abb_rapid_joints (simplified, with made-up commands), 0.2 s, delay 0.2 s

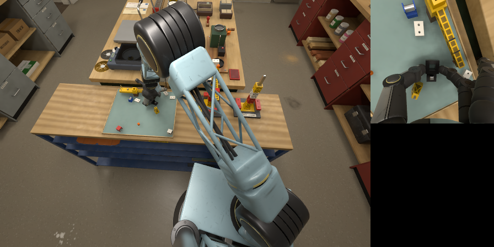R joints -56 50 -9 95 23 21 47, 559 608 877, 15 22 -96, 96 -28 8, 28, tips 0 -27 176, 30 111 168, 0 25 178, -30 115 165. Torso joints 567. Base. Camera 4 222 1700, 47 13 -87, 28 -96 0
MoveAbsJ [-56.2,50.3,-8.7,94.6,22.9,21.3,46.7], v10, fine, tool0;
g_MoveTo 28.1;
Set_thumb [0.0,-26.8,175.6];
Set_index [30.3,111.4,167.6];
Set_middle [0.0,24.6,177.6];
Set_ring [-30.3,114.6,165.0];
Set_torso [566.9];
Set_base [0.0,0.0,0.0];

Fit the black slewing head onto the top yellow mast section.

MoveAbsJ [-62.6,40.7,-18.6,102.5,24.4,24.4,59.6], v400, fine, tool0;
g_MoveTo 13.1;
Set_thumb [0.0,-12.3,170.5];
Set_index [30.3,101.2,173.7];
Set_middle [0.0,2.6,169.7];
Set_ring [-30.3,101.6,173.3];
